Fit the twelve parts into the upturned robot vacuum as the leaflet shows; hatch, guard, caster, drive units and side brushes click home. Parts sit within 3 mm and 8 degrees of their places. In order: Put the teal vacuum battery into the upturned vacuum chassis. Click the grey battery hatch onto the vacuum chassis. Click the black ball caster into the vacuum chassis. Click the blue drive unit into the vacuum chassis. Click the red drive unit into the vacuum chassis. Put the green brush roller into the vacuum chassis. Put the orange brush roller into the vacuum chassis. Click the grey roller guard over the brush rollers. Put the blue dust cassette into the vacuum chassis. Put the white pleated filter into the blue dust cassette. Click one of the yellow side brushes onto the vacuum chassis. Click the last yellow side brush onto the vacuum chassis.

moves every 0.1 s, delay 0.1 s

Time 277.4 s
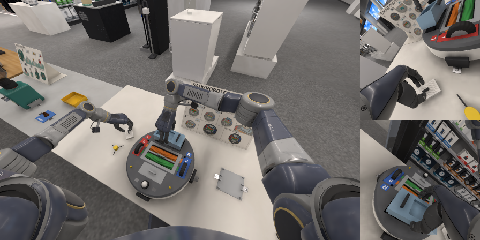C551 R485630331500600500457500410063t515507624i524585625m506585626r490543556l478542551e559571318 L417654355500600500408500461020t515470624i524435625m507436625r490460566l478461560e381582275 E500552

R501504498
R501505498500501500500
R501505499
R501504499
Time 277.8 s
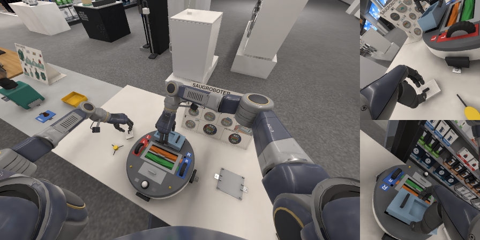C551 R485632330501600500455500411063t515507624i524585625m506585626r490543556l478542551e559572318 L417654355500600500408500461020t515470624i524435625m507436625r490460566l478461560e381582275 E500552

R501504499
R502504498
R502504498e498499501
R501504499499500499500
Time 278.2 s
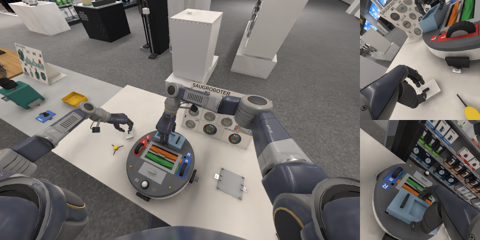C551 R486634330501600500455500411063t515507624i524584625m506585626r490543556l478542551e559573318 L417654355500600500408500461020t515470624i524435625m507436625r490460566l478461560e381582275 E500552

R500503499498500498500
R499504499499500497500
R499505499499500497500
R500504499499500498500
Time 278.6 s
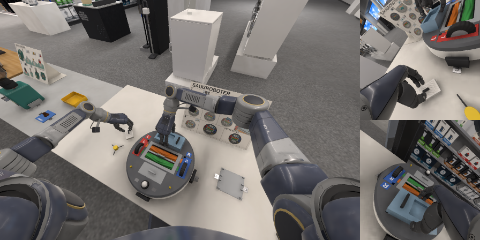C551 R485636330505600498455500410063t515507624i524584625m506585626r490543556l478542551e556573318 L417653355500600500408500461020t515470624i524435625m507436625r490460566l478461560e381582275 E500552

R501504499
R501504499
R501505499
R501505499
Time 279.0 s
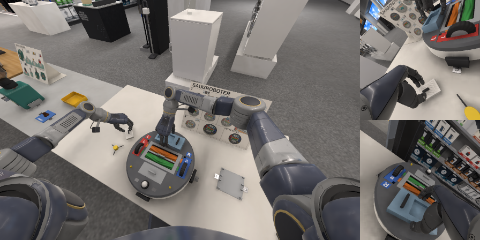C551 R485638330506600497455500411063t515507624i524585625m506585626r490543556l478542551e554574318 L417653355500600500408500461020t515470624i524435625m507436625r490460566l478461560e381582275 E500552

R501504499
R501504499
R501504499
R501504499
